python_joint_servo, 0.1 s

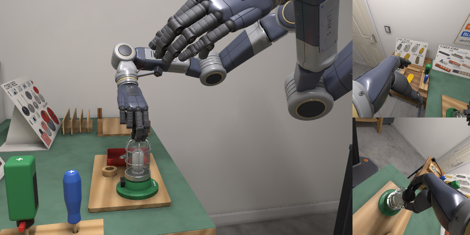R joints 37 57 -56 54 81 -95 -92, 533 -216 186, 0 0 -100, -17 99 0, 35, tips 15 20 125, 24 71 126, 6 69 126, -10 40 66, -21 39 59. L joints -61 50 53 125 -35 -91 24, 501 106 423, 42 -47 -78, -80 -60 -7, 96, tips 15 12 123, 21 -106 124, 4 -106 125, -13 -107 122, -28 -104 102. Torso joints 779. Base. Camera 623 548 423, -25 -94 -23, -97 24 5
right.servo_j([0.638, 0.988, -0.978, 0.941, 1.415, -1.651, -1.600])
right.gripper.move(0.035)
right.move_thumb(0.015, 0.020, 0.125)
right.move_index(0.024, 0.071, 0.126)
right.move_middle(0.006, 0.069, 0.126)
right.move_ring(-0.010, 0.040, 0.066)
right.move_little(-0.021, 0.039, 0.059)
left.servo_j([-1.061, 0.877, 0.922, 2.179, -0.605, -1.588, 0.419])
left.gripper.move(0.096)
left.move_thumb(0.015, 0.012, 0.123)
left.move_index(0.021, -0.106, 0.124)
left.move_middle(0.004, -0.106, 0.125)
left.move_ring(-0.013, -0.107, 0.122)
left.move_little(-0.028, -0.104, 0.102)
torso.move(0.779)
base.move(0.000, 0.000, 0.000)

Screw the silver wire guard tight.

right.servo_j([0.644, 0.982, -0.979, 0.952, 1.408, -1.646, -1.579])
right.gripper.move(0.018)
right.move_thumb(0.017, 0.043, 0.118)
right.move_index(0.022, 0.061, 0.123)
right.move_middle(0.006, 0.060, 0.122)
right.move_ring(-0.010, 0.040, 0.064)
right.move_little(-0.021, 0.039, 0.057)
